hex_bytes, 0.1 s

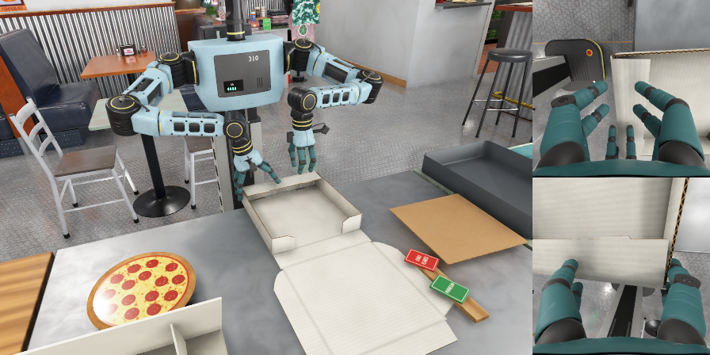R -57 570 946, 24 97 6, -92 25 -31, 112, tips 18 -65 131, 19 67 131, -19 66 131, -19 -66 131. L 92 530 994, 0 100 0, 29 0 -96, 35, tips 19 25 131, 19 -26 131, -19 -25 131, -19 25 131. Base. Camera 622, -2 50 87, 100 5 0

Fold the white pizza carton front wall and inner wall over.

8008008008008008001907FF80180D8008008008008008008008008007FF7FE810800800800B0F800800800800800800800800800800800800800800800
